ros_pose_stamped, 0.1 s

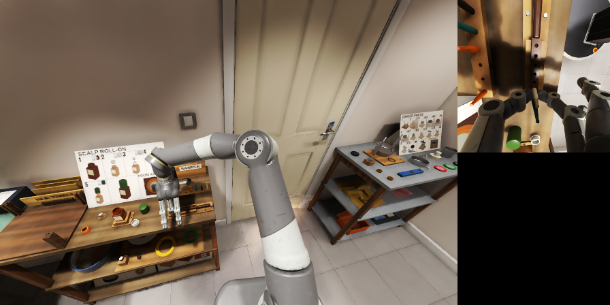R 481 380 58, -10 -1 -99, -99 -13 10, 5, tips 0 -13 174, 30 92 177, 0 15 177, -30 103 173. Base. Camera 26 149 721, 79 -7 -61, -8 -100 0
pose: {position: {x: 0.4806, y: 0.3801, z: 0.0579}, orientation: {x: 0.751, y: -0.659, z: -0.035, w: 0.036}}
gripper: {position: 0.0045}
thumb: {thumb_x: 0.0000, thumb_y: -0.0131, thumb_z: 0.1740}
index: {index_x: 0.0303, index_y: 0.0920, index_z: 0.1770}
middle: {middle_x: 0.0000, middle_y: 0.0148, middle_z: 0.1765}
ring: {ring_x: -0.0303, ring_y: 0.1033, ring_z: 0.1733}
base: {forward: 0.0000, left: 0.0000, turn_left: 0.000}

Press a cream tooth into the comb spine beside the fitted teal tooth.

pose: {position: {x: 0.4809, y: 0.3794, z: 0.0549}, orientation: {x: 0.751, y: -0.658, z: -0.035, w: 0.037}}
gripper: {position: 0.0257}
thumb: {thumb_x: 0.0000, thumb_y: -0.0277, thumb_z: 0.1729}
index: {index_x: 0.0303, index_y: 0.0732, index_z: 0.1829}
middle: {middle_x: 0.0000, middle_y: 0.0229, middle_z: 0.1761}
ring: {ring_x: -0.0303, ring_y: 0.0970, ring_z: 0.1762}
base: {forward: 0.0002, left: 0.0000, turn_left: 0.000}
